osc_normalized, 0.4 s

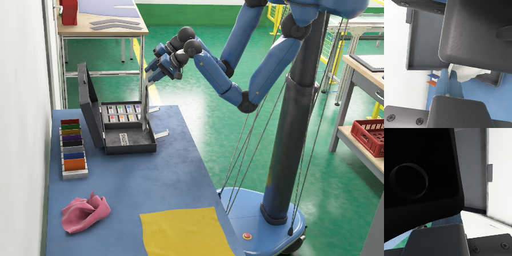R 595 -57 321, 70 -4 -72, 72 -1 70, 4. L 595 41 321, 68 -25 -69, -72 0 -70, 2. Base. Camera 887 1754 1102, -24 -83 -50, -97 23 8

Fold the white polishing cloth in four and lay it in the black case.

[0.003, 0.001, -0.228, -0.008, 0.071, -0.003, 0.95, 0.008, 0.000, -0.237, -0.006, 0.076, -0.007, 0.98, 0.000, 0.000, 0.000]
